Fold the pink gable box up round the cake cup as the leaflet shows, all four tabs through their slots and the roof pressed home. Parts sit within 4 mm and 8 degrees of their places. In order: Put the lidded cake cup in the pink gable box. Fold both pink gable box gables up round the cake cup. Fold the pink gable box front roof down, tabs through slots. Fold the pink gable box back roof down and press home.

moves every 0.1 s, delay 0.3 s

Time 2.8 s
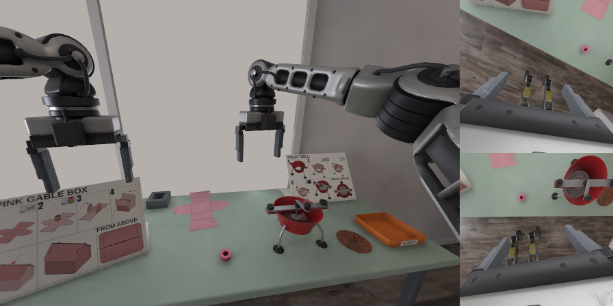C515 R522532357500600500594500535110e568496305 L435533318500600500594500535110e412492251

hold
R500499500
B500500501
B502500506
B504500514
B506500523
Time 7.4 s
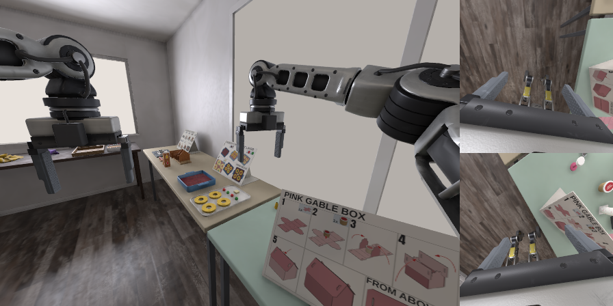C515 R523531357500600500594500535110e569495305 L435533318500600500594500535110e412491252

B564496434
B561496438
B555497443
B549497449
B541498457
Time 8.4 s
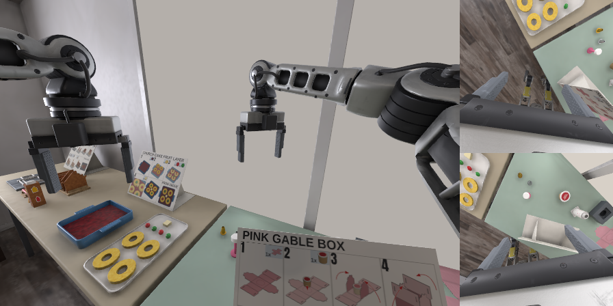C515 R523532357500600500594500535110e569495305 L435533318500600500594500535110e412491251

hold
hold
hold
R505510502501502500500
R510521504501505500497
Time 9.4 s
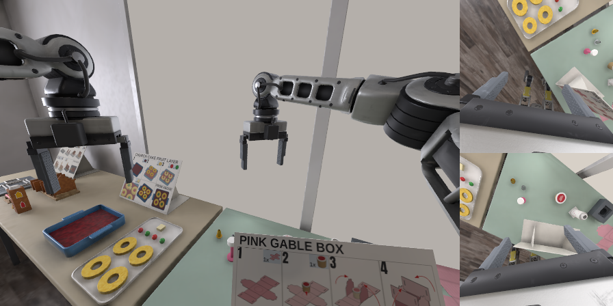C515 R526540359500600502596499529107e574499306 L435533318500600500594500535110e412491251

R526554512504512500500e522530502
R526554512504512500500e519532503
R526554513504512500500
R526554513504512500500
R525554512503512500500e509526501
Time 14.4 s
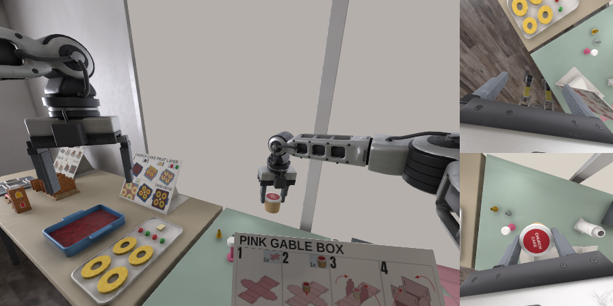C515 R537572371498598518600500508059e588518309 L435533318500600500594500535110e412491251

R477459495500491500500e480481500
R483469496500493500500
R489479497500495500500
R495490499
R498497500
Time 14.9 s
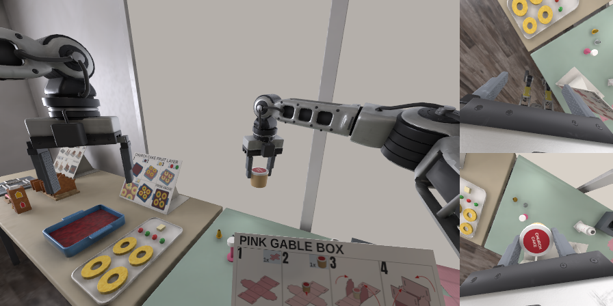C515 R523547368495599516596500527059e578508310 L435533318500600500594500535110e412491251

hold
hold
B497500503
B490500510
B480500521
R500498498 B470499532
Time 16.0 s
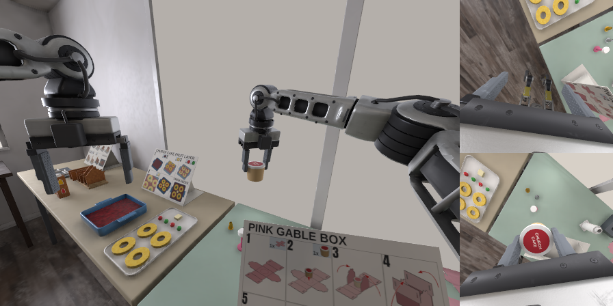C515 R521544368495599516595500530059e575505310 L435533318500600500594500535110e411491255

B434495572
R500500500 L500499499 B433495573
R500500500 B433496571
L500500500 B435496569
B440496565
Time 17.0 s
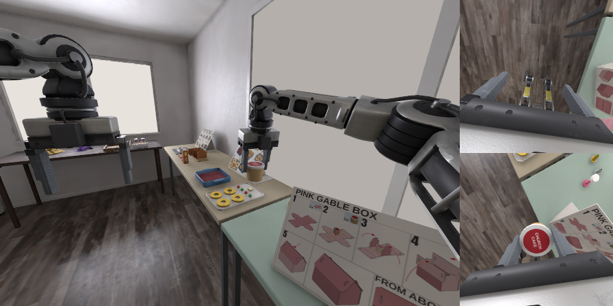C515 R521544368495598517595500530059e575505311 L435533318500600500594500535110e411491255

R501501501 L501501502 B489500512
R501501501 B495501503
B494501498
R501500500 B486500495
B477500493
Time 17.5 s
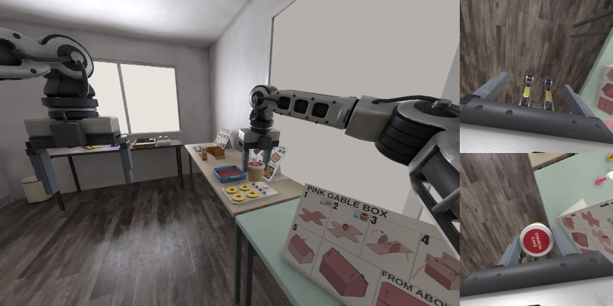C515 R521543368495598517595500531059e575505310 L435533318500600500594500535110e411491252

B469500491
L501499499 B462500489
B455500487
B449501486
B445501484
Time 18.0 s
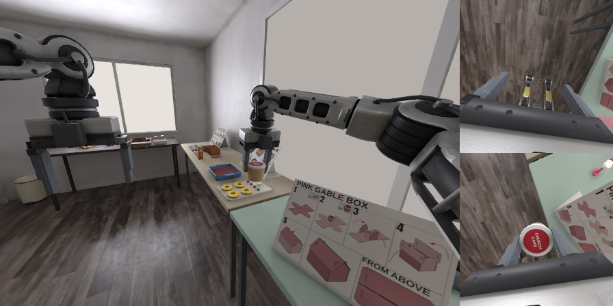C515 R521544367495598517595500531059e574505312 L435533318500600500594500535110e411491253

R500499499500501500500 B441501483
B437501481
B433501480
B431501479
B429502479
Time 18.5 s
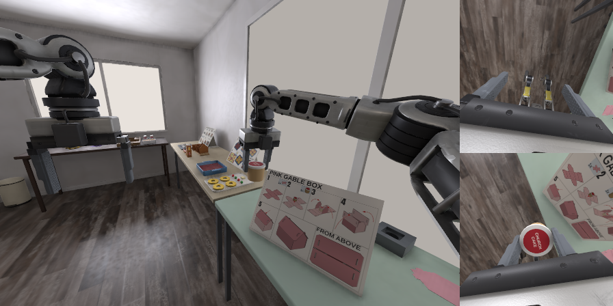C515 R521544367495599516595500530059e573505313 L435533318500600500594500535110e410491254

B429502479
L500500500 B430501480
B431501480
B433501480
B436501481
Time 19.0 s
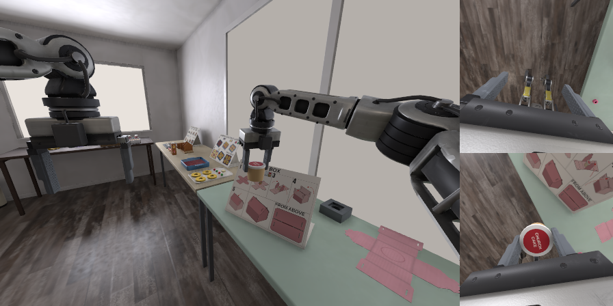C515 R521544368495598517595500530059e573505314 L435533318500600500594500535110e410491254

L499500500 B440501482
B444501483
B449501485
B455501487
B462500489
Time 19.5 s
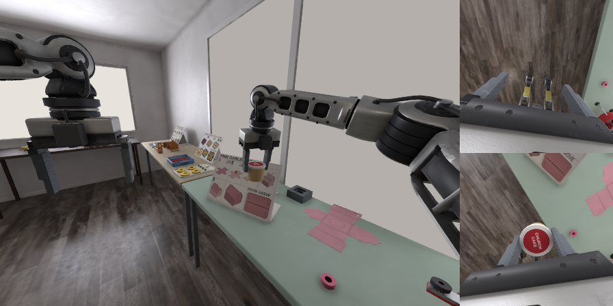C515 R521544368495598517595500530059e573505313 L435533318500600500594500535110e410491254

B469500491
B476500493
B483500495
B491500497
B499500497
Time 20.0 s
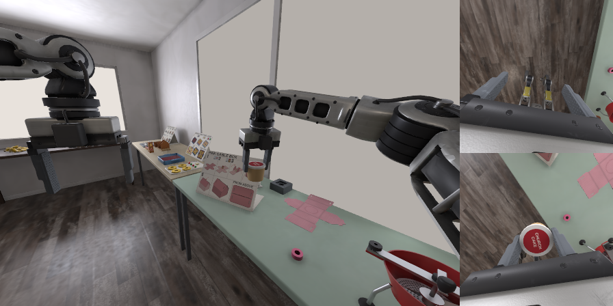C515 R521544368495598517595500530059e574505311 L435533318500600500594500535110e411491252

B507500491
B514500481
B521500471
B527499462
R501500501 B533498453
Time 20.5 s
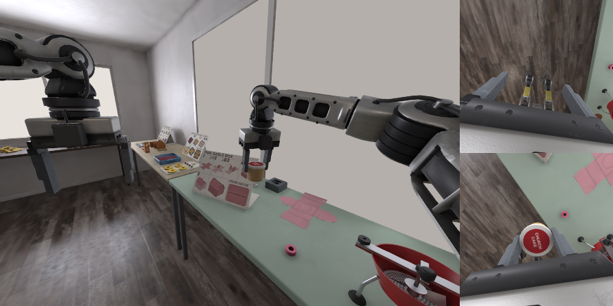C515 R521543368495598517595500530059e574505310 L435533318500600500594500535110e412491250

L501501501 B539498445
B544498438
B548497432
R501500500 L501500501 B552496427
B554496424
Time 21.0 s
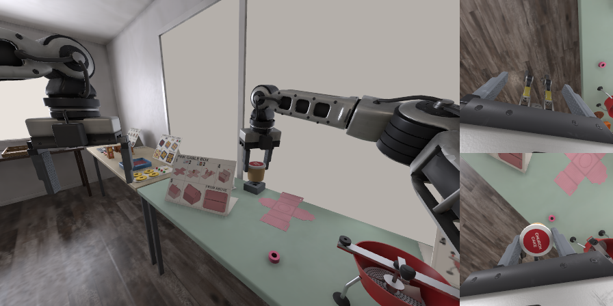C515 R522543368495598517596500530059e574505309 L435533318500600500594500535110e412491247

L501500501 B556496421
B556496420
R500500500 B556496421
B555496422
B554496425
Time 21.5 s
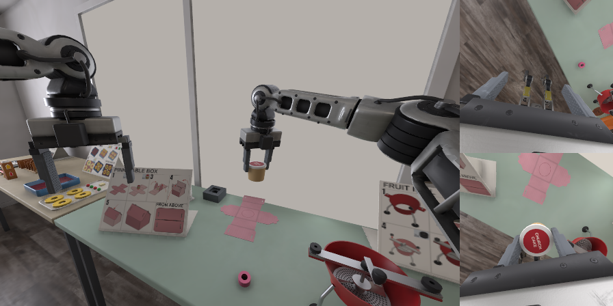C515 R522543367495598517596500530059e574505309 L436533318500600500594500535110e412491246

B551496429
B547497434
B542498440
B537498447
R499499499 B531499456
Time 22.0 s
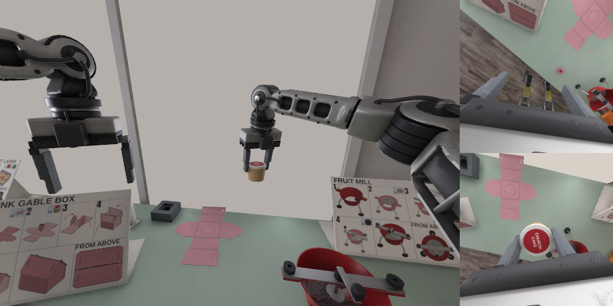C515 R522544367495599516595500530059e574505308 L436533318500600500594500535110e412491247

B525499465
L499499498 B518500474
B511500483
R499499499 L499499498 B505500493
hold
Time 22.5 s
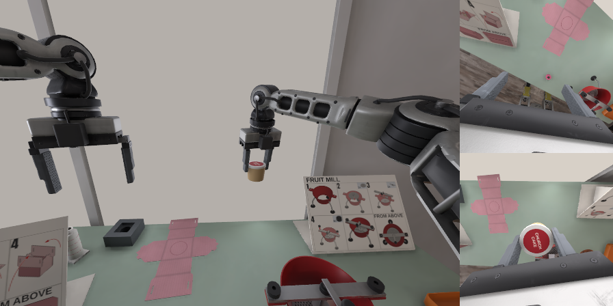C515 R522544367495599516595500530059e574505309 L436533318500600500594500535110e412491249

hold
hold
hold
L501510504501501500500
L503521507
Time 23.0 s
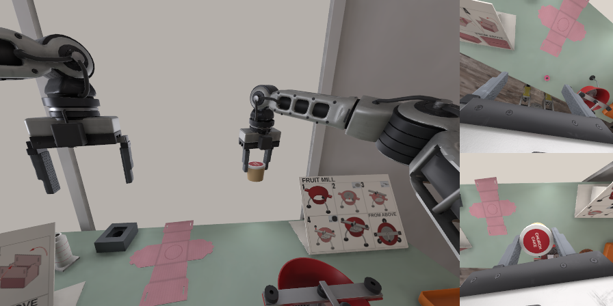C515 R521544368495598517595500530059e575505310 L435533318500600500594500535110e412491251

L505534512502502501500
L506544516504503501496
L507553519504503501500e498517513
L508557520505503501490e502518516
L509559521505503501500
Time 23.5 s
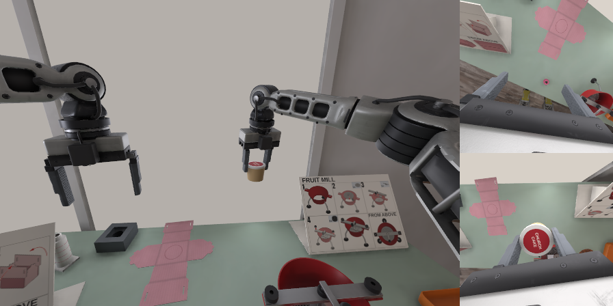C515 R521544368495598517595500530059e575505310 L437544322499600503594500533109e411494253

L509559521505503501500
L508559521505504501500
L508559522505504501500
L509558522505504502500e513529520
L509558521505503502500e516530519
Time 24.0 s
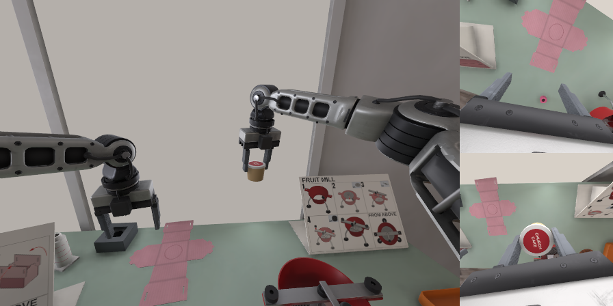C515 R521543368495598517595500530059e575505310 L441575333498599511596499527096e411506262

L509558522505503501500e518534518
L508558522505503501500
L507552520505503501500
L506545517505503501500
L504533512504502501500
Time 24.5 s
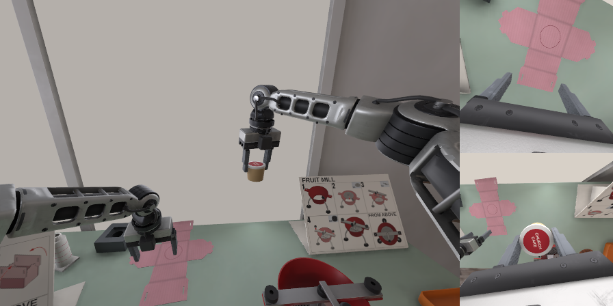C515 R521544368495598517596500530059e575506310 L446607345496598519598500521096e419523273

L503522508e507523501
L501510505e502514499
L500504502501501500500
L500500501
hold
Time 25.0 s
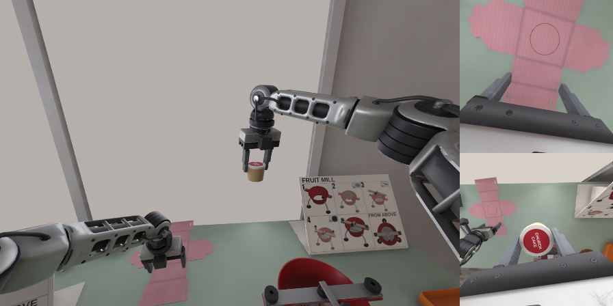C515 R521544368495598517595500530059e575506310 L449627352496597525599500517096e426541278

L500501500
L500507500
L500513500
L499515501
L500513501500501500500
L501508498
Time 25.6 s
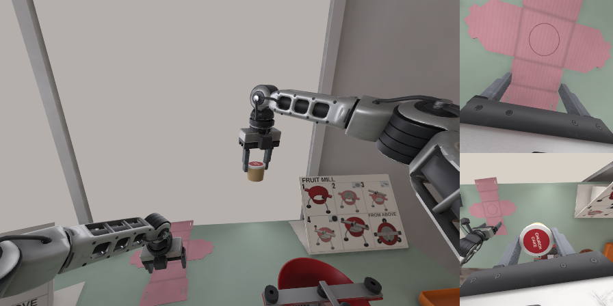C515 R521544368495598517595500530059e575505310 L449628352496597526599500516096e427543278

L503503496500499500500
L505501492500498500500
L509501488500498500500
L512501483500497500500e493493499
L514501480500496500500e492494498
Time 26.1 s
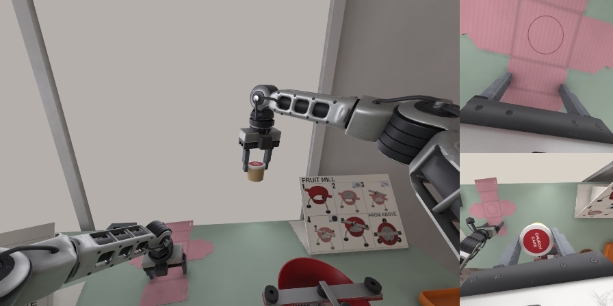C515 R521544368495598517595500530059e575505310 L449633352496597526599500516096e428547278

L516501478499495500500e495492498
L516501478499495500500e498490499
L516501479500496500500e499492500
L515501479500496500500e497497499
L516501478499496500500e496500498
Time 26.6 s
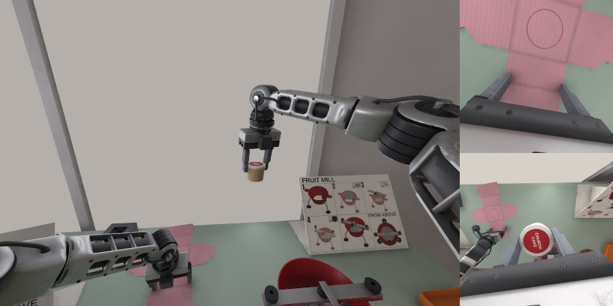C515 R521544368495598517595500530059e575506310 L456634343494597525597500522096e425543277

R498501500 L516501479499496500500e500501500
R492508498 L513501482500497500500e502498501
R484518495 L510501486500498500500
R474530492 L507501491499498500500
R466539490 L505499495
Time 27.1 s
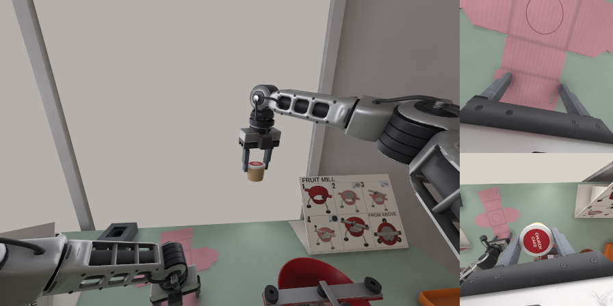C515 R521544368495598517596500530059e575506310 L464633331492597525595500530096e424540277

R461544489 L502490498
R459546488 L497481500500500500503
R459546487e473512510 L484481503498500499500
R458546487e470514509 L469487506496501498511
R458546488e467517508 L454493510493501497500
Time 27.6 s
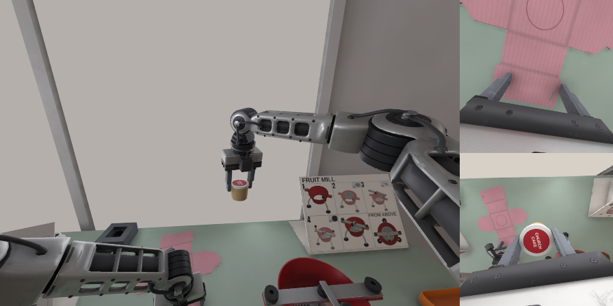C515 R506561363495599516596500530059e568510313 L468632326491597524595500533096e425538277

R459547488e464520507 L445498512492501496500
R459546488e462520504 L442500511492501496500
R458546488e459525502 L441500510492501497500
R459546488e459529499 L445499511492501497500
R461544489e460528495 L451500510493501497500
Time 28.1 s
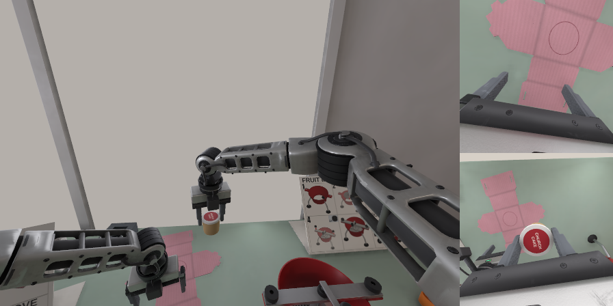C515 R484587356495599516596500530059e551519318 L449625330496599516595499532110e413536272

R470539491 L463500507495502498500
R479533494 L475500504497501499500
R490528497 L488500502498500500500
R497522499
R500512500
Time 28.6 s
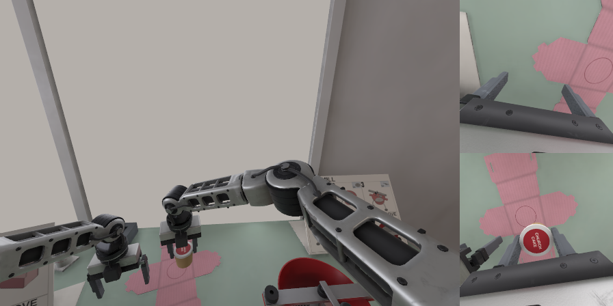C515 R463611350495599516596500530059e530534317 L422625335502600502595497530110e407543268

hold
R500500500
hold
R502499501 L502500500
R509498505 L509500500502500501500
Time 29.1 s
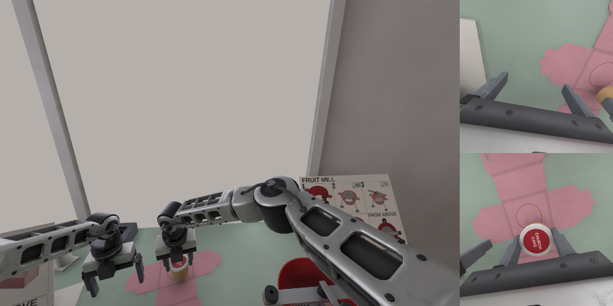C515 R460621349495598517596500530059e526540315 L419625336502600501595497530110e408544269

R519496512 L519500500504500501495
R530494518 L532501499505500502500
R538492523 L542501499506500503491
R541492525 L551501499508500504500
R539493523 L555501499509500504500
R530494518 L553502498509500503500
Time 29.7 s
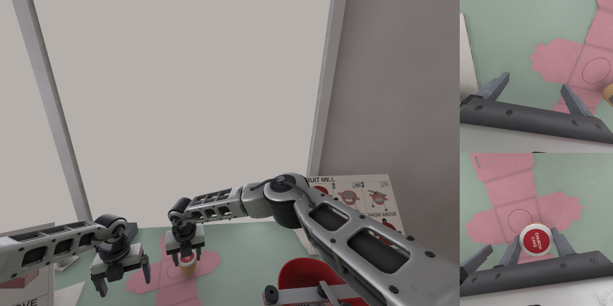C515 R468619354495598517595500530059e532539318 L427626336501600505595498530105e408542269

R521496513 L546502499508499503500
R511498507 L535503499506499502500
R503499502 L524506499504500501500
L512511499
L504515500
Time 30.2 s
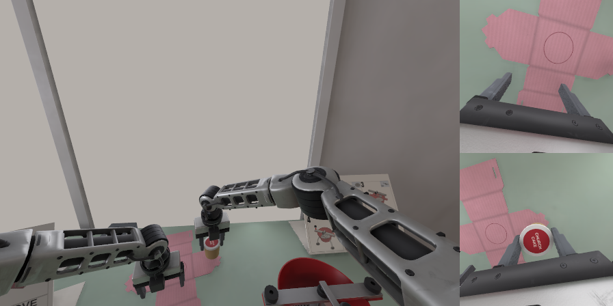C515 R486616365495599516595500530059e546537320 L454626335493598521595500530096e418538275

L501515500
L500513500
L500507499
L501504499
L503504495500500500500e502498501
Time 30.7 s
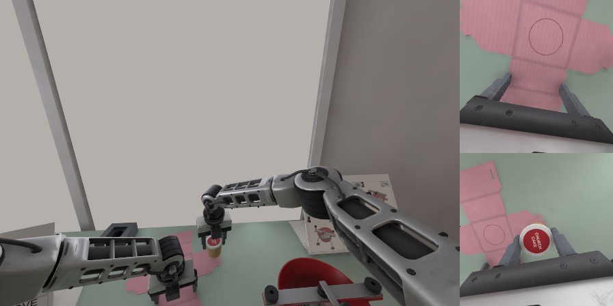C515 R486616365495599516596500530059e547537320 L461632335492597524595500530096e423541277

L506504491e502497501
L510504484e502496501
L513504480
L512504483
L509504487
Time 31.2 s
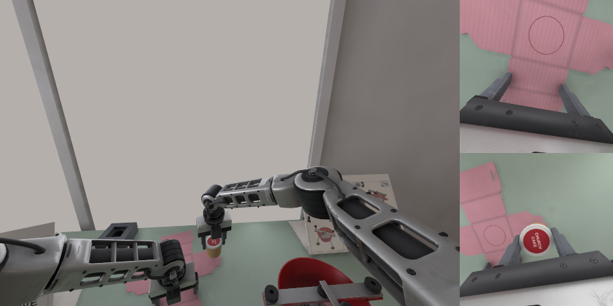C515 R486616365495599516595500530059e547537321 L462633334492596525595500530096e424540277

L505504492
L503503495
L501494497
L498484498499501500503
L485481503498500499500
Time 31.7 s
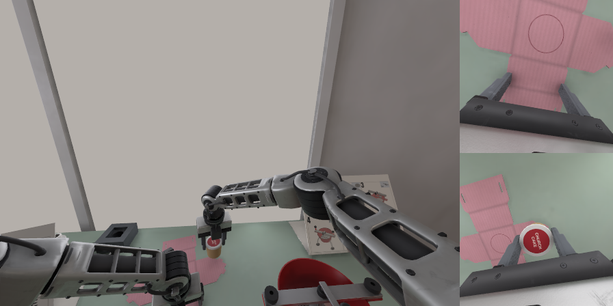C515 R486616365495598517595500530059e547537321 L467634327492596525595500530096e424539277

R499499499 L470486506495500498511
R492500495 L455493509493500497500
R483501490 L446498511492500497500
R473501484 L442500511492500497500
R465501479 L442500511492500496500
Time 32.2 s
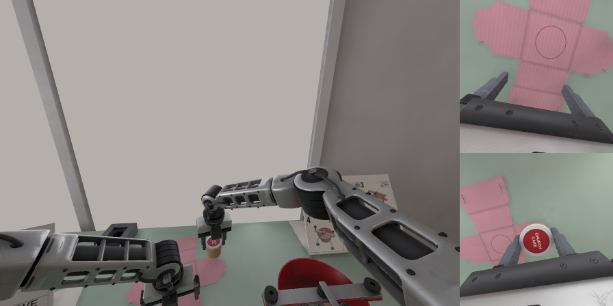C515 R486616365495598516596500530059e547537321 L460627328494597521595500530110e419535275

R461502476 L445500510492500497500
R461503476 L451500509493501497500
R467504480 L464500507495501498500
R476505485 L476500505497500499500
R487509492 L489500503498500500500
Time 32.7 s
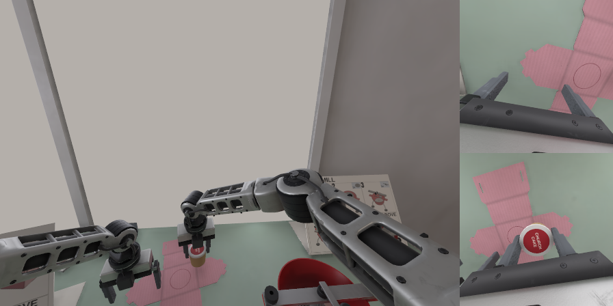C515 R471617356495598517596500530059e536538319 L430627334500600506595498530110e408541269

R495512498e492505497 L497500501
R499509500
hold
hold
hold
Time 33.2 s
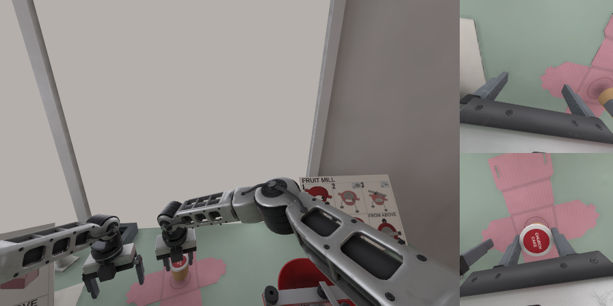C515 R460621349495599516596500530059e525541315 L419627336503600500595497530110e408545269

R499507501
R498513502500499500500
R498513502
R499509501
R500505500
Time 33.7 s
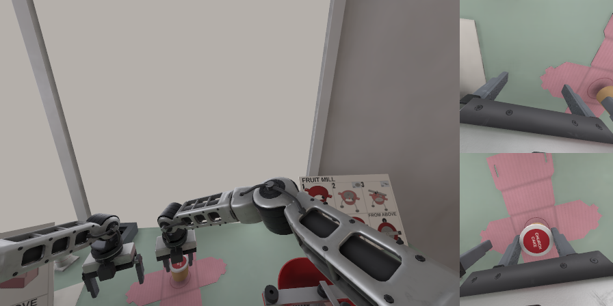C515 R460622349495599516596500530059e525541315 L419626336502600500595498530110e408545269

R500502500500500500531
hold
hold
hold
hold
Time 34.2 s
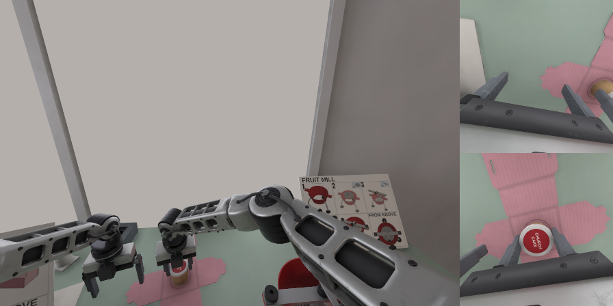C515 R459627350495598517595500531068e523545314 L419626336502600501595498530110e408545269

hold
R500489500
R502478500500500500489
R511472502499500500500 L503499501
R522475503498500499460 L507498503
R536487506496500498460 L512498505
